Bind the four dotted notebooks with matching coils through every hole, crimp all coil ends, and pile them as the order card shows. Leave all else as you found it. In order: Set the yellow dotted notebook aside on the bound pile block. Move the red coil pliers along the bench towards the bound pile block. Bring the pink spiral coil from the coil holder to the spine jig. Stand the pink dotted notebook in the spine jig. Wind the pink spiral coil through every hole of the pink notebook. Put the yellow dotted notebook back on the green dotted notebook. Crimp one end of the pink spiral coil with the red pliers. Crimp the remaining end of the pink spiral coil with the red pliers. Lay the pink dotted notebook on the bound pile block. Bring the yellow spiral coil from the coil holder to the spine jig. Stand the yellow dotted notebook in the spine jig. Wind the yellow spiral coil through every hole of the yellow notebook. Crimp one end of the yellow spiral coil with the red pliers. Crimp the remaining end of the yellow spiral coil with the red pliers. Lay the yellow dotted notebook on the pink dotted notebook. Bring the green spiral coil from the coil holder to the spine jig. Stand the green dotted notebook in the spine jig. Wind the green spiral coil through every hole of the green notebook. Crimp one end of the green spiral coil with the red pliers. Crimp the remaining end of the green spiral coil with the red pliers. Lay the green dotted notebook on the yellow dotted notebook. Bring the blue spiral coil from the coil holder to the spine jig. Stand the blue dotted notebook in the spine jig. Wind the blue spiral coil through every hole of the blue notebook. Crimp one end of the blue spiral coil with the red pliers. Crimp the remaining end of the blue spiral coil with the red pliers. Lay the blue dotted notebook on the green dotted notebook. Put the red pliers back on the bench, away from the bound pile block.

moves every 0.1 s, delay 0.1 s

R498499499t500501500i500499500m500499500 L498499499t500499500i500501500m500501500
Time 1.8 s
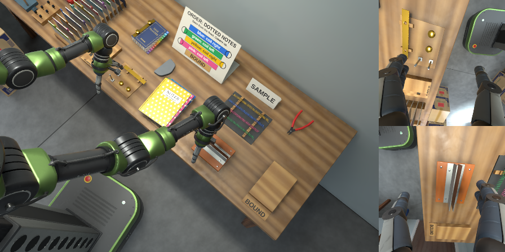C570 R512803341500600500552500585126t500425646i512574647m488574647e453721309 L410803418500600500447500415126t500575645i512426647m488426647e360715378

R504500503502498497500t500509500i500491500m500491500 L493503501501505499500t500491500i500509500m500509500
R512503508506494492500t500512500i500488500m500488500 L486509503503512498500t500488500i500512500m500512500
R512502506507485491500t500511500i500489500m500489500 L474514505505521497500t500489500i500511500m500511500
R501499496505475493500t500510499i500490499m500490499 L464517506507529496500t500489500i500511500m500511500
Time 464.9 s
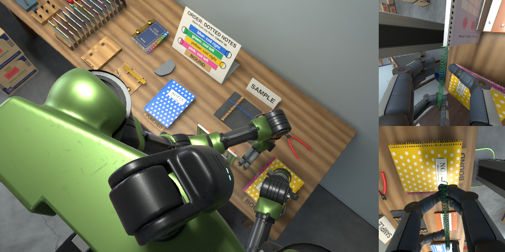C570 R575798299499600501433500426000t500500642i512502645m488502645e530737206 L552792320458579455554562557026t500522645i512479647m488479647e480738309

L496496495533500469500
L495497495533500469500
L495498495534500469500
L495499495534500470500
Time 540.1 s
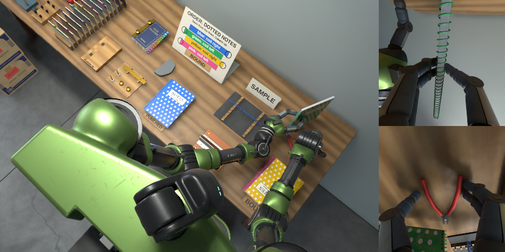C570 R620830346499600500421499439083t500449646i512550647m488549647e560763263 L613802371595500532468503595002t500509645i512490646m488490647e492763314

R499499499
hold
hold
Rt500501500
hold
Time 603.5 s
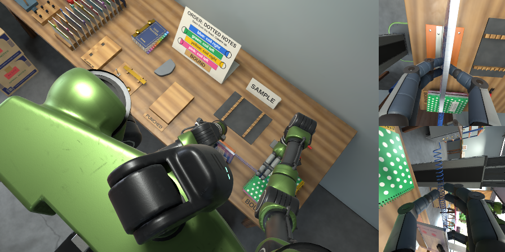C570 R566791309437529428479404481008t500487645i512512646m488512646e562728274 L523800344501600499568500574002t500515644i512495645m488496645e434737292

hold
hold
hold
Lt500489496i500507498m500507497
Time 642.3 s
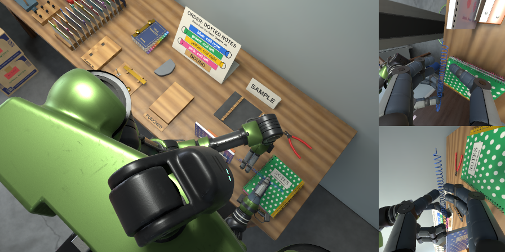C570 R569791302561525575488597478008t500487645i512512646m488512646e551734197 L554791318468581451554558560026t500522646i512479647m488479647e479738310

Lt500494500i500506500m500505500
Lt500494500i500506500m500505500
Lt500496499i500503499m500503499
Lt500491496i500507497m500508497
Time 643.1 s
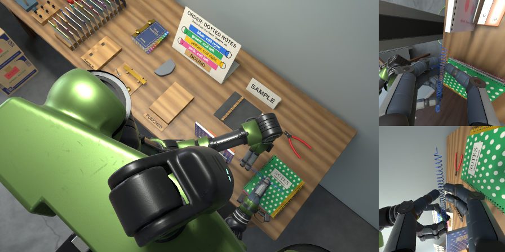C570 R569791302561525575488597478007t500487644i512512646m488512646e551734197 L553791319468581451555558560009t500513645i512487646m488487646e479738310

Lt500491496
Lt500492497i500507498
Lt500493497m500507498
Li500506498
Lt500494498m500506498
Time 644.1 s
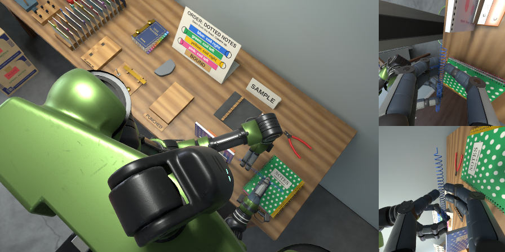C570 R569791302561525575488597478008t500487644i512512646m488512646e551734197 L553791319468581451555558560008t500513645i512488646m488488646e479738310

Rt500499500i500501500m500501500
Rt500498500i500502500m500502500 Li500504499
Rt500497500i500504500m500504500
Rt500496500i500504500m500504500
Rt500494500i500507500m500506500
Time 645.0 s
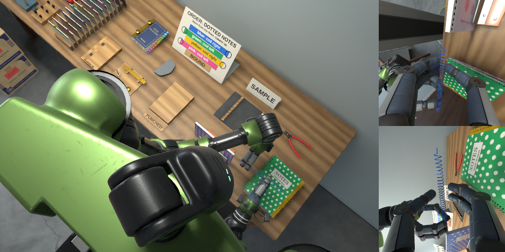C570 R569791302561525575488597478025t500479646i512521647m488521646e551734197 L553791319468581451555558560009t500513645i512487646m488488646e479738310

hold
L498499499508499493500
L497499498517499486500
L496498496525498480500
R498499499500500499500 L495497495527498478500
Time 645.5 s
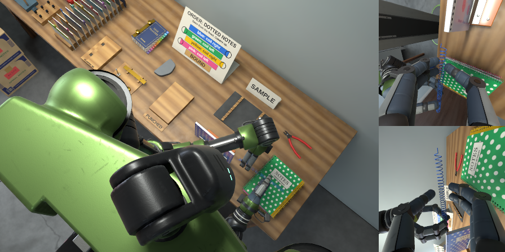C570 R570791302561525575488597478025t500478646i512521647m488521646e551734197 L553791319478591464560542569009t500513645i512487646m488488646e471740307

L495497496527498477500
L495498496527498477500
L496499497527498477500
L496500496527498478500
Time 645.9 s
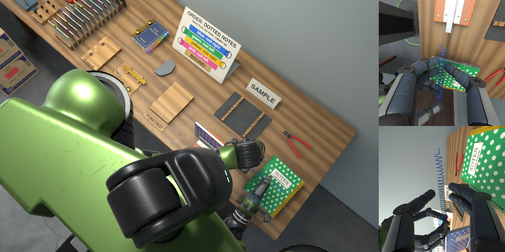C570 R569791302561524575489597478025t500478646i512521647m488521646e551734197 L553791318504600494563502577009t500513645i512487646m488488646e453741303

L496500497527498478500
L496501496527498478500
L497501496527498477500
L497501496527498477500i500505498
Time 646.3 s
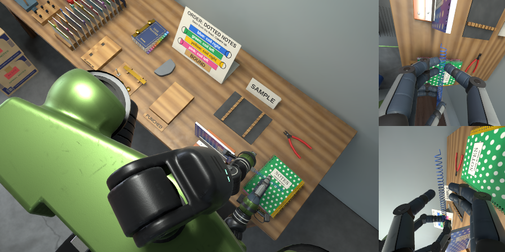C570 R569791302561524575489597478025t500478646i512521647m488521646e551734197 L552791318528593526557463573009t500513645i512487646m488488646e442739306

L498502497527498477500
L498502497526498478500
L499501498519499484500
hold
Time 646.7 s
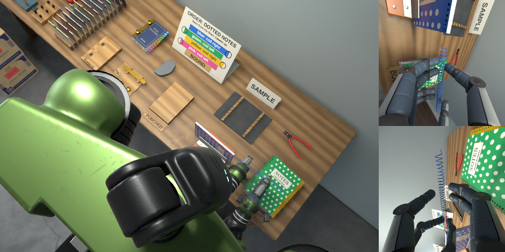C570 R569791302561524575489597478025t500478646i512521647m488521646e551734197 L552791317548572551543431558008t500513645i512488646m488488646e441739310

hold
hold
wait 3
R500499502500499500500
R501499503t500505500i500496500m500496500
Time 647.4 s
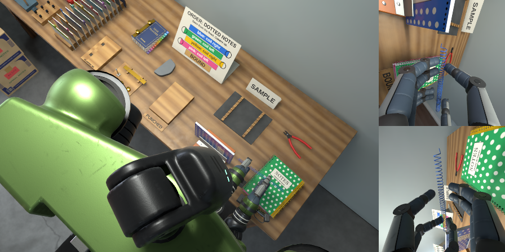C570 R569791302561524575489597478025t500478646i512521647m488521646e551734197 L552791317549569553541428556008t500513645i512488646m488488646e442739310

Ri500495500m500495500
Rt500506500
Rt500506500i500495500m500495500
Rt500504500i500495500m500495500
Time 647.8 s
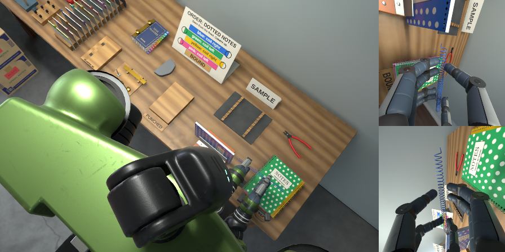C570 R570790303561524576489597478016t500484646i512517647m488517646e550734197 L552791317549569553541428556008t500513645i512488646m488488646e442739310

Rt500503499i500498500m500499500
Rt500507497i500495498m500495498
Rt500510495i500493497m500493497
Rt500508497
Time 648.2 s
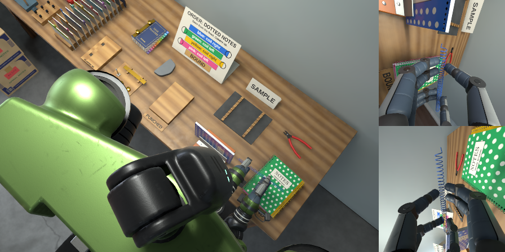C570 R570790303561524576489597478009t500487645i512514646m488514646e550734197 L552791317549569553541428556008t500513645i512488646m488488646e442739310

Rt500508497
Rt500508497i500493498m500493498
Rt500509497 Li500506498
hold
Rt500508497
hold
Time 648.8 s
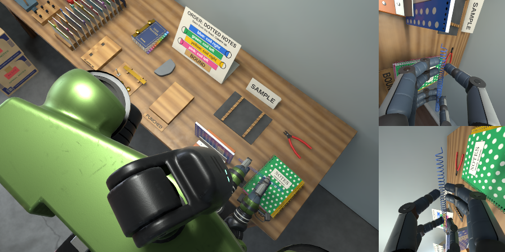C570 R570790303561524576489597478008t500488645i512513646m488513646e550734197 L552791317549569553541428556008t500513645i512488646m488488646e442739310

Rt500506498i500494498m500494498
hold
Rt500505498i500495498m500495498 Lt500498499i500503499m500503499
Lt500499500i500501500m500500501
Rt500505498m500496498 Lt500501500i500498500m500498500
Lt500503500i500497500m500497500
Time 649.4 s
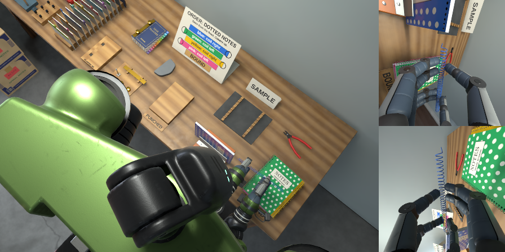C570 R570790303561524576489597478008t500488645i512513646m488513646e550734197 L552791317549569553541428556010t500514645i512487647m488487647e442739310

Lt500504500i500496500m500496500
Lt500508500i500492500m500492500
Lt500508500m500492500
Li500494500
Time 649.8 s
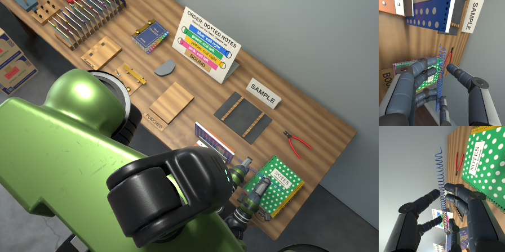C570 R570790303561524576489597478008t500488645i512513646m488513646e550734197 L552791317549569553541428556024t500521645i512480647m488480647e442739310

hold
hold
L500499500497500502500
L500499501492500507500
L500498502485501513500
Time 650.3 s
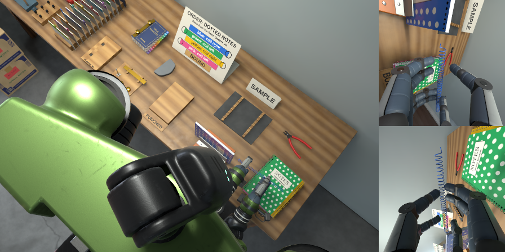C570 R570790303561524576489597478008t500488645i512513646m488513646e550734197 L552791317548571552541429557030t500524645i512477647m488477647e441739309

L500497503479501518500
L500497504475501520500
L501497504474501522500
L501497503474501522500
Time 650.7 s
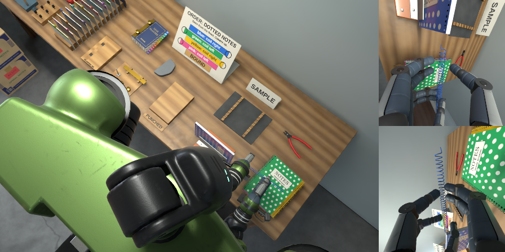C570 R570790303561524576489597478008t500488645i512513646m488513646e550734197 L552791318532589532554454571030t500524645i512477647m488477647e442739306

L502497503473502522500
L495497508476502520500
L483497519482502515500
L468499529489501510500
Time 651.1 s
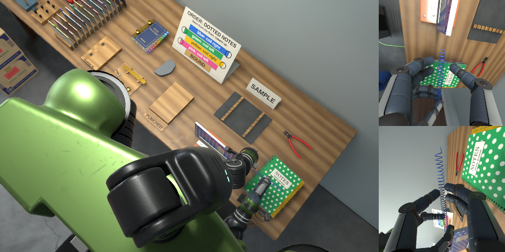C570 R570791303561524576489597478008t500488645i512513646m488513646e550734197 L551791320509599504562491578030t500524645i512477647m488477647e449740303

L457502537495501505500
L453506541499502503500
L453510542502504502500
L457513538503504502500
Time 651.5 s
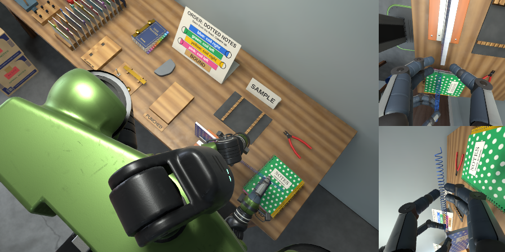C570 R570790303561524576489597478008t500488645i512513646m488513646e550734197 L538792332503600497563501577030t500524645i512477647m488477647e440739299

L464512532503504502500
L475509523502503502500
L486505513
hold
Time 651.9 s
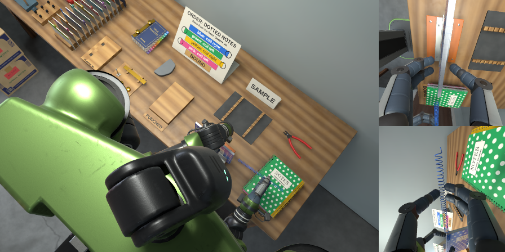C570 R570790303561524576489597478008t500488645i512513646m488513646e550734197 L526795342500600499567500574030t500524645i512477647m488477647e436738294

hold
hold
hold
Lt500492500i500509500m500509500
Lt500489500i500512500m500513500
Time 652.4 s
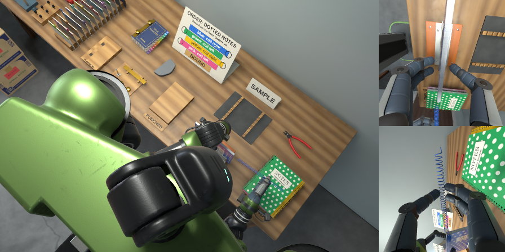C570 R570790303561524576489597478008t500488645i512513646m488513646e550734197 L526796343500600500567500574028t500523645i512478647m488478647e436738294

Lt500489500i500511500
Lt500494498i500505498m500505498
Lt500498500i500503499m500503499
Lt500497499i500503499m500504499
Lt500493498i500506499m500507498
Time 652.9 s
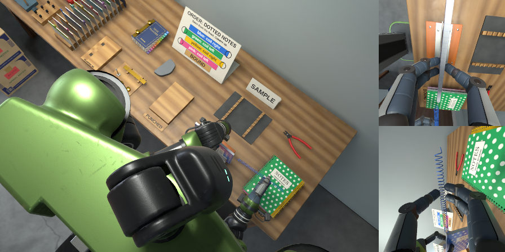C570 R570790303561524576489597478008t500488645i512513646m488513646e550734197 L526796343500600500567500574006t500512645i512489646m488489646e436738294

Lt500488495i500510497m500510496
Lt500488495m500510496
Lt500490496i500508497m500509497
Rt500506498i500494498m500495499 Lt500492496i500506497m500507497
Lt500493497i500506498m500506498
Lt500494498i500505498
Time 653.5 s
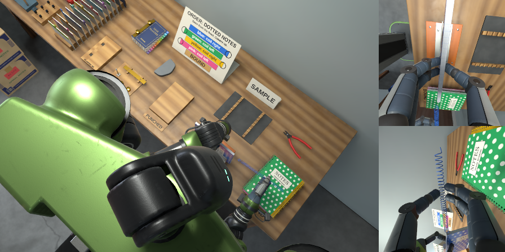C570 R570790303561524576489597478008t500488645i512513646m488514646e550734197 L526796343500600500567500574004t500511644i512490646m488491646e436738294

Lm500505498
Lt500495498i500504498
R499499500496501503500t500504498i500495498
R498498500491502508500 Lm500504498
R497498501484503513500m500496498 Li500504499
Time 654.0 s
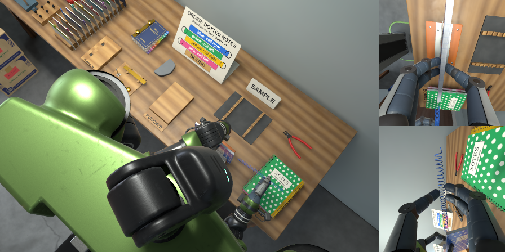C570 R570790303561529574486596474008t500488645i512513646m488513646e551733196 L526796343500600500567500574004t500512645i512490646m488490646e436738294

R496498501481503516500m500496498
R495497502481503516500t500506498i500495498m500495498 Lm500505498
R496497501485502513500t500507498i500494498
R497498501490501509500m500494498
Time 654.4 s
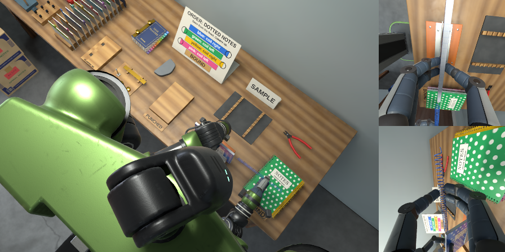C570 R568790303556554563469584456008t500488645i512513646m488513646e553730190 L526796343500600500567500574004t500512645i512490646m488490646e436738294

R498499500t500507497i500493497
hold
Rt500506498
hold
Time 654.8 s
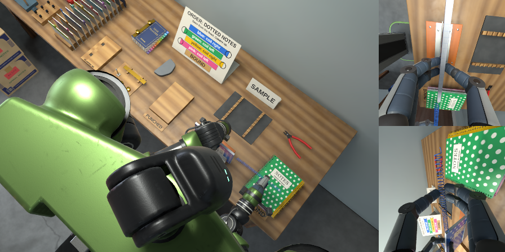C570 R568790303554559561465581452008t500488645i512513646m488513646e553730189 L526796343500600500567500574004t500512645i512490646m488490646e436738294

hold
hold
R499500500i500495498
R497500501501501500500
R495500503501501501500m500495498
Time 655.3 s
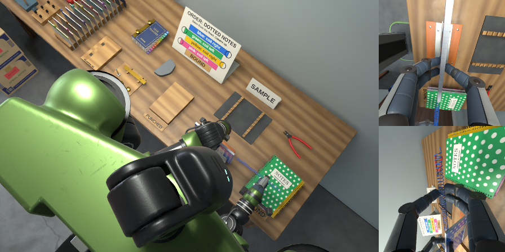C570 R568790303554558561465581453008t500487645i512513646m488513646e553730189 L526796343500600500567500574004t500512645i512490646m488490646e436738294

R494500504
R495500504
R495500503
R495499503
